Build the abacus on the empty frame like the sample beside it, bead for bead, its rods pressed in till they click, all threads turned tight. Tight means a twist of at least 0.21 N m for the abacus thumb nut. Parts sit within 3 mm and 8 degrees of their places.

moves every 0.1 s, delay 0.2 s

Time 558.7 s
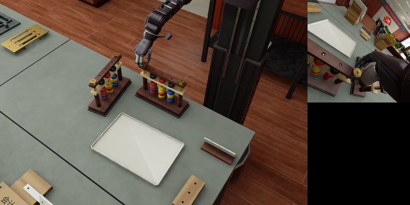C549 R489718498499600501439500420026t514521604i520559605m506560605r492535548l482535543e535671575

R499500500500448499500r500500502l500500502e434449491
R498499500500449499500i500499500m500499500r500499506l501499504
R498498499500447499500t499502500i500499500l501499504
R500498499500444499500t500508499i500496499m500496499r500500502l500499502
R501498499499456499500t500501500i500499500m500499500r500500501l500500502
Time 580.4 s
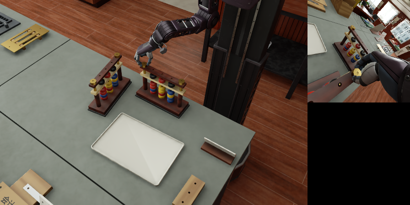C549 R489718497500600501400500504020t512524604i520555605m506558605r492536547l481535543e560685545

Rt499509497
R501500499501499500500t499506498i500497499m500497499
R500500500500497500500t500502500i500499500m500499500
R500500501500494500500t501499500i500501500m500501500
R500500500500493500500t501497500i500503500m500503500
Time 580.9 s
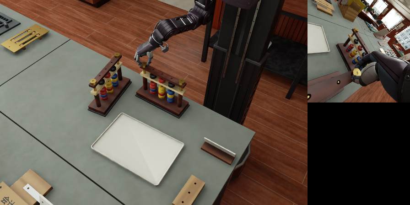C549 R489718498500600501400500498020t514524604i520555605m506558605r492536547l481535543e557685548

R501500500500493500500t500495500i500505500m500505500
R501500500500492500500t498494500i500505500m500504500r500500501l500500502
R501500499500489501500r500498505l500499503
R501500499499480503500t498498500r500499504l501498505e482489532
R501500500499471504500l501499503
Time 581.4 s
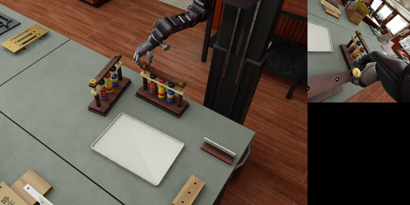C549 R489718498500600501401500486030t515519605i520560605m506562606r492536547l481535543e555684553

R501500500499466503500r500498503l500500502
R501500500499465501500r500498503l500500501
R501500499499464500500l501499502
R500500499499467499500
R500499499500479499500r500501501l500500502
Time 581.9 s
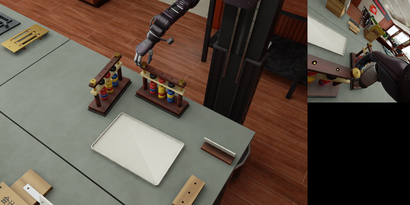C549 R489718498495600498420495441033t513516604i520562605m506563606r492533553l482533548e542675572

R500499499500492499500
R501500499r500501501
hold
Rt500501500m500499500
R500500499500501500500t500506499i500498500m500497499l501500499
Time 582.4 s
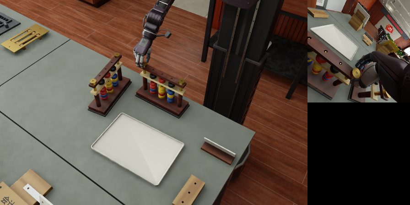C549 R489718498497600497442495418033t513516605i520562605m506563606r492534555l482533550e529665580

R501501499t500505500i500496500m500495500l501500500
R501501498500501500500t500504500i500490500m500495500
Rt500503500i500496500m500495500
Rt500499500i500495500m500495500
Rt500501500i500499500m500499500
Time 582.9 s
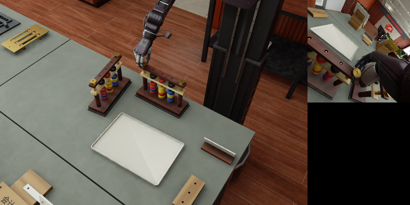C549 R489718498497600496441495419025t513521604i520557605m506558605r492534555l483533550e529666580

Rt501510497i499494498m499496498r500500499l500500499
R501500500t502520494i498491497m499492496r500500497l500500498
Rt502524492i498488496m499490495
R501499499500501501500m500490496l501500498
R501499499500508501500m500489496r500500498l501500498
R501499499500515500500r500500498
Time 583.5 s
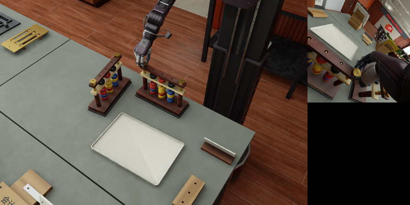C549 R489718498497600496441495419019t513523604i520554605m505556605r492534553l482533548e529666580

R501499499500518500500i498488496r500500498l500500498
R500499500500518500500r500500498l500500498
R500499500500518500500
R500499500501518501500r500500498l500500498
R500499500501518501500e521513480
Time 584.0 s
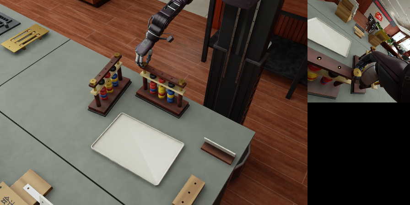C549 R489718498496600497422495438019t511523604i520553605m505556605r492534550l483533546e540673574

R501499500500518500500
R501499500500514500500t506522493m499488495r499501499l500501499
R501499501500509500500
R500499501500507501500
R501499501500506501500
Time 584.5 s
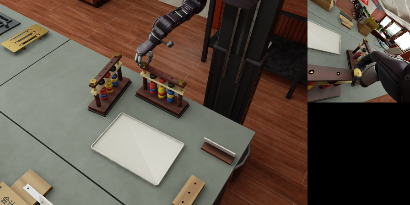C549 R489718498495600498407495463019t509524604i520553605m505556605r492534548l482533544e551680564

R501499501501506500500t508522493r500501499l500501499
R501499501501506500500
R501499501500507500500
R501499501500506500500
R501499501500506500500
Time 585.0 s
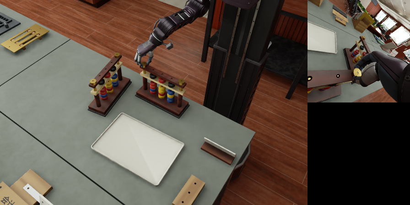C549 R489718498495600499404495473019t510524604i520553605m505557605r491535547l482535543e554682560

R501500501500506501500
R501499500500499500500
R501499500t508521492r500501500
hold
hold
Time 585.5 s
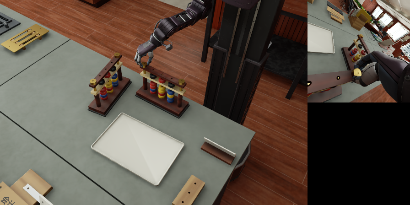C549 R489718498495600499403495478019t511524604i520553605m505556605r491535547l482535543e556683557

hold
R502499501500505501500
R501499502500511501500
R501499502500514500500
R502499502500513500500
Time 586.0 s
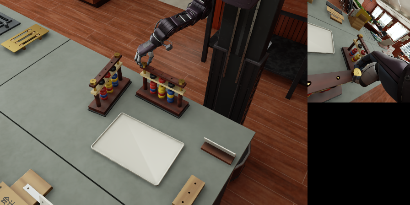C549 R489718498495600499402495482018t512524604i520553605m505557605r492536547l482535543e556683556

R501499502500509500500
R501499501
R501499501
Rt509521492m499486494
hold
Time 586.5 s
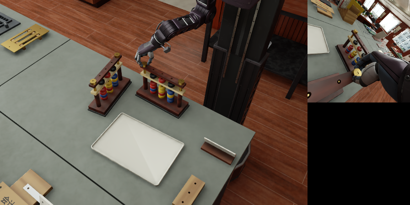C549 R490718498495600500400495497018t511524604i520553605m505557605r492536547l482535543e560684550

R501499500500505501500
R501499500500510501500
R501499500500508500500
hold
hold
R500499500500493500500
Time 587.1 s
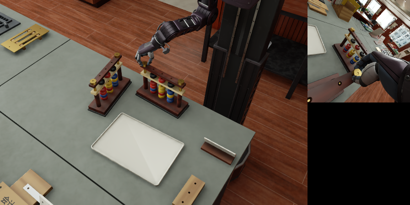C549 R490718498495600500400495506018t512524604i520552605m505557605r492536547l482535543e562685546

R500499500501486500500
R500499500500482501500e485494528
R500499499500482501500t505516495i499493498m500491496e480492531
R501499499500489500500t500506499i500498499m500497499
R501499499500496500500t497499500i500501500m500502500
